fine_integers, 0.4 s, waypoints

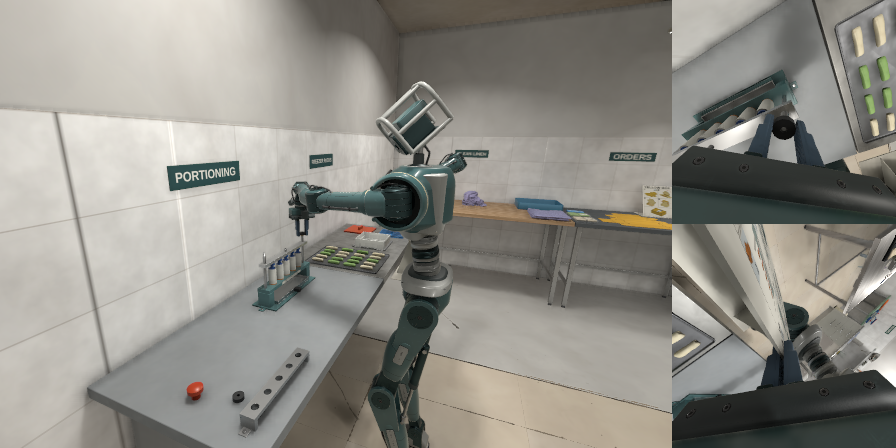R 109 -409 252, -40 61 -68, -87 -1 50, 2. L 548 -69 226, 0 1 -100, -62 -78 -1, 29. Base. Camera -157 1169 638, 38 -89 -25, -92 -40 1
10873,-40865,25218,-17980,21415,12084,246,54770,-6895,22554,-29575,10370,16,2903,0,0,0

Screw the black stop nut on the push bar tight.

10841,-40871,25278,-17975,21429,12110,29,54788,-6914,22764,-31281,-2139,44,4403,0,-2,0
